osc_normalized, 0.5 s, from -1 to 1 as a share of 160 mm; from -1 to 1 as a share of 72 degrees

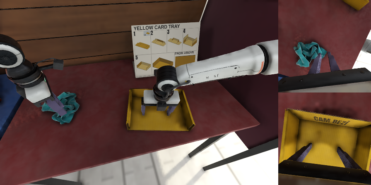R 439 -82 17, 16 0 -99, -1 -100 0, 110. L 402 318 105, 4 3 -100, -79 -61 -5, 28. Base. Head 0 49. Camera 147 1 496, 66 0 -75, 0 -100 0

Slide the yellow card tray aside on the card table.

[0.119, -0.587, 0.000, 0.001, -0.001, 0.049, -0.72, 0.002, 0.002, 0.001, 0.000, 0.000, 0.000, 0.57, 0.000, 0.000, 0.000, 0.000, 0.000]
